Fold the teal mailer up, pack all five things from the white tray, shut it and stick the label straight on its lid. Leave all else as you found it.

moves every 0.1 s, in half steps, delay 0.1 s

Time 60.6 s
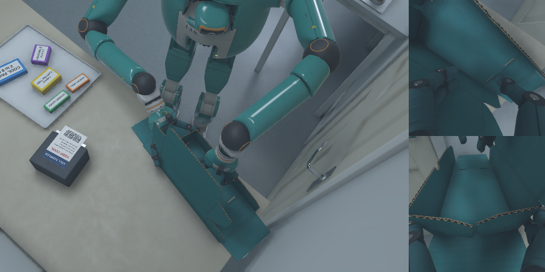C563 R524770367553550431421499439126t500412636i512585638m488580642e447753465 L547752339494599487597503475059t500539646i512462647m488463646e603674395

hold
Ri500501500m500470509 L500504500
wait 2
Rt500511506i500487506m500472508
B500498499
B500492496
Ri500493503 B499484491
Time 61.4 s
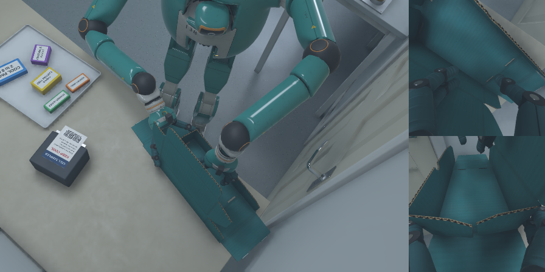C563 R523770367552550431421499439126t500410635i512581640m488579643e446753466 L546752339494599488597503475059t500539646i512462647m488463646e601674395

Rm500476507 B498477488
L493500503 B498472485
B498469484
B498469483
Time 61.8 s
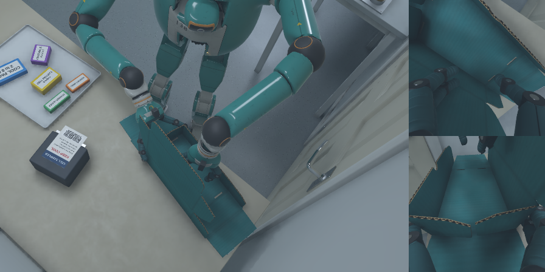C563 R508770372550549429419499442126t500409634i512580641m488578643e433753474 L530752343493599488596503471059t500539646i512462647m488463646e585674397

Rt500513507i500493503m500477507 B498471485
B498475487
B498481490
Rt500512507m500479507 B499489493
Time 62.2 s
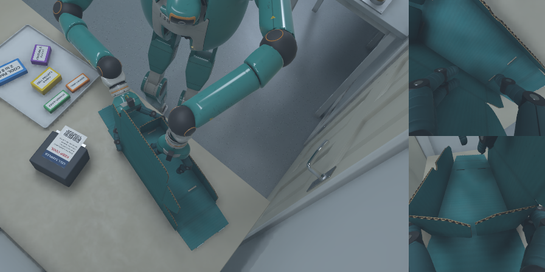C563 R491770378547549427416499445126t500409634i512579641m488577644e422753483 L511752348493599488594503467059t500539646i512462647m488463646e571674400

Rt500508505i500497502m500484505
Rt500506504i500499501m500489504
Rt500509505i500497502m500488504
Rt500513507i500490504m500483505
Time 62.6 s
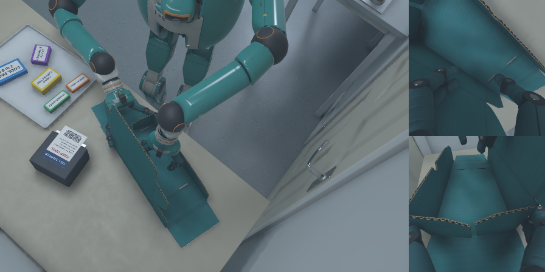C563 R488770379546550426416498446126t500408634i512581641m488578643e421753484 L509752349493599488594503466059t500539646i512462647m488463646e570674400

Ri500488505m500482506
Rt500513507i500488505
Rm500482506
hold
Ri500489505
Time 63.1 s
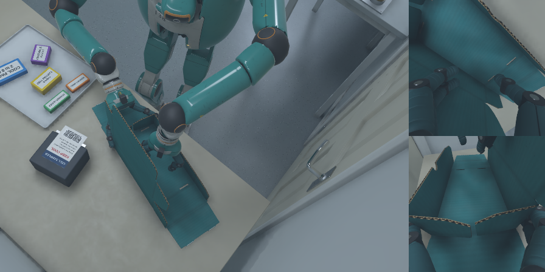C563 R488770379546549426415498447126t500409634i512579641m488577643e421753484 L508752349493599488594503466059t500539646i512462647m488463646e569674400

hold
R500500500500500500500
Rt500512507i500487505m500483506 Le510518495
Le518536490
Rt500510506i500489504m500486505 Le518542490
Rt500512507i500490504 Le516542493
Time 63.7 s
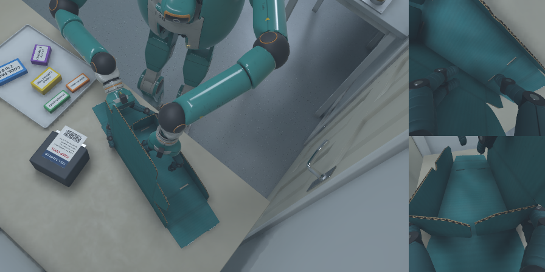C563 R488769379545549426415498447126t500409634i512578642m488577644e421754484 L508753349493599488594503466059t500539646i512462647m488463646e572680398

Ri500489504m500485505 Le513544494
L501500498e510546495
Rt500513507i500488505 Le507546497
Le504546498
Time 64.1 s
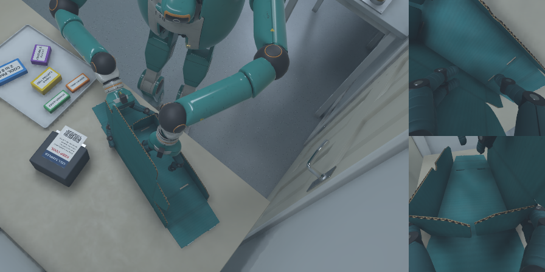C563 R488769379546549426415498447126t500408634i512578642m488577644e421754484 L508752349493599488594503466059t500539646i512462647m488463646e575690397

L500502500e503548499
Le499550502
L500500500e496546502
Rm500486504 Le492546505
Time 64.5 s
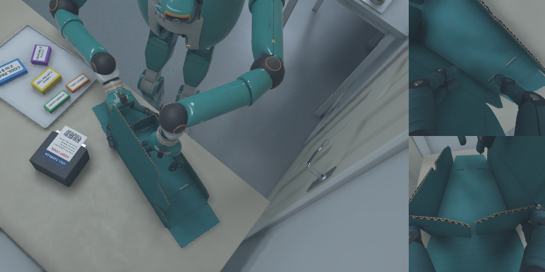C563 R488769379545549426415498447126t500409634i512578642m488577644e421754484 L508752349492599488594503466059t500539646i512462647m488463646e575700397

L500504500e490548505
Le486544508
Rt500510506i500492504m500490504 Le483544508
Rt500508505i500496502m500493503 L500500500e482542510
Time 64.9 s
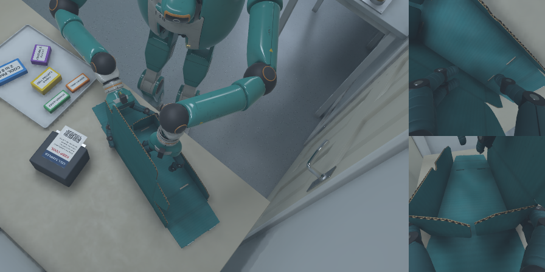C563 R488769379546549426415498447126t500409634i512578642m488577644e421753484 L508752349492599488594503466059t500539646i512462647m488463646e572710399

R500502500t500507504i500498501m500494502 Le478542513
Rt500510506i500494502m500491503 Le476540513
Rt500513507i500489504m500488504 L500502500e473538514
Rt500513508i500487505m500487505 Le479526511
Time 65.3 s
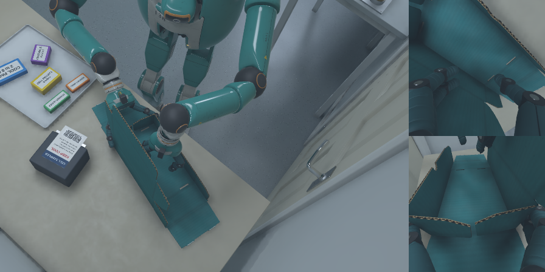C563 R488770379546549426415498447126t500409634i512580641m488578643e421754484 L508752349492599488594503466059t500539646i512462647m488463646e567719401

L500500500
Rt500518510i500483507m500482507
Ri500482507 L500502500
Rt500519510m500481506
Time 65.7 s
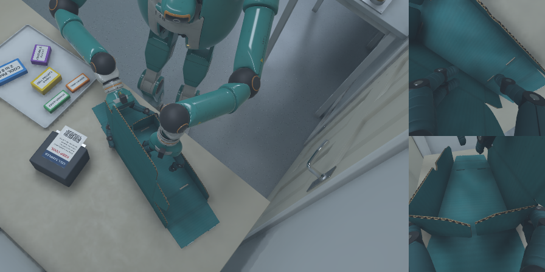C563 R488769379546549426415498447126t500409634i512578642m488578644e421753484 L509752349493599488594503466059t500539646i512462647m488463646e566720402

L501500498t500496500i500503500m500503501
R498502503500494500500t500517510i500482507m500482506 L511492497506500506500t500488500i500512500m500511501
R494502506500488500500 L524482498512500514500t500488500i500512500m500512500
R490502508502484501500 L534478502515498518500t500487500i500512500m500512500
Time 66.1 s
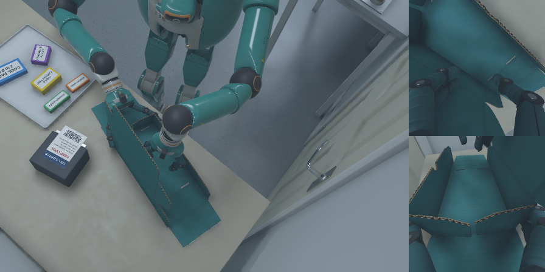C563 R488769380549549428418498443126t500407634i512578643m488577644e419752484 L511751349487599493594509467043t500530646i512470647m488470647e568720401

R489502510502482501500t500517509m500484505 L536478506515498518500t500487500i500512500m500513500e546494493
R488502512500478500500t500516509i500484506m500485505 L538476511515496518500t500489500i500512500m500512500e558492493
R487502513500476500500i500486506m500487505 L539476517515492518500t500494498i500505499m500504499e562498498
R486502512500476500500t500515509i500487506 L542480523512490519500t500497500i500503500m500503500e568508504
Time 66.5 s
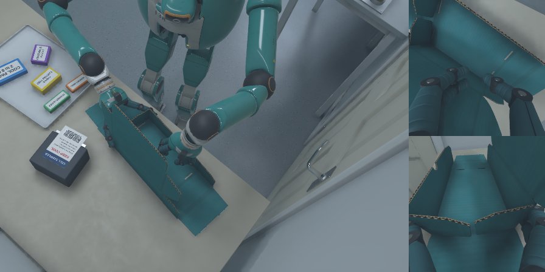C563 R486769382559549436427498432126t500407634i512578643m488577644e412744483 L519746351474596502592526472018t500517646i512482647m488483647e580719401

R486502512502474501500i500487505m500488504 L544478527511488521500t500495499i500503499m500504499e574510510
R488502512502474501500t500519510i500481506m500484505 L545478530510488522500t500488496i500509497m500510497e581508514
R489502510500474500500i500479506m500483505 L545480530510486522500t500499500i500501500m500501500e589504519
R491502511500472500500i500480507 L547484531509482524500t500503501i500501501m500500501e594508527
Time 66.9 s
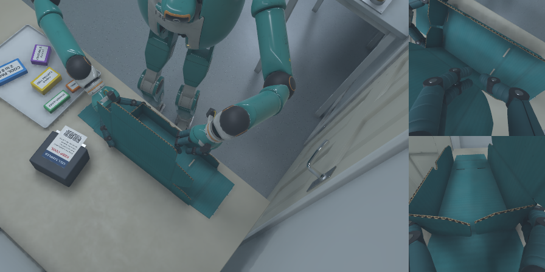C563 R483769385570549448441498419126t500408634i512577643m488577644e409739482 L528741358458591505589542484005t500510643i512487645m488488645e598721404

R492502509500472500500t500517509i500483506m500484505 L548486529507480527500m500497502e589520535
R495502509500474500500t500516509i500485506m500486505 L549486527504478528500
R495502509502476501500t500515509i500486506m500487505 L547488526502476527500
R496502507502478501500i500487505m500488504 L546492524502476527500
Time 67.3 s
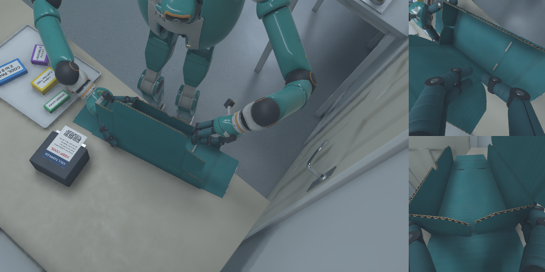C563 R481769387578549462457498410126t500407634i512578643m488577644e410739480 L538738364440580499580560500013t500516645i512485647m488485647e617727414

R499502506500478500500t500517509i500484506m500486505 L544494520500478526500
R500502504500480500500t500519510i500480507m500484505 L544494515499478528500
R500502504502484501500t500520510i500479507 L542494512499480525500
R501506503502490501500 L526496507498488515500
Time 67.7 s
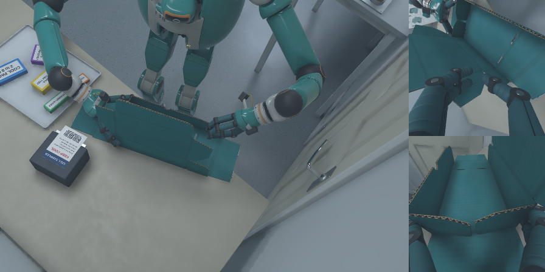C563 R481769389583549473470498405126t500408635i512578643m488578644e412739477 L548736368426566487565575512013t500516645i512486647m488485647e629735427

R502510501t500519510i500479507 L508498502
R502512501t500518509i500479507
R501516503
Rt500516509i500481507m500486505
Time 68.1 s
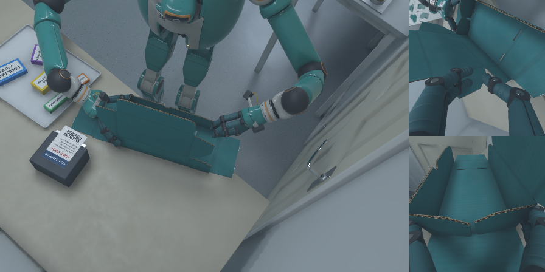C563 R481769389583549473471498404126t500408634i512578643m488577644e413739476 L549735368425565485563576512013t500516645i512485647m488485647e630736429

R501516503502498501500i500483506m500487505
hold
Rt500516509i500484506m500488505
Rt500515509i500485506m500488504
Ri500486506m500489504
Rt500514508i500487505m500490503 L501498498
Rt500521511i500480507m500485505 L499496497
Ri500479507 L499496497
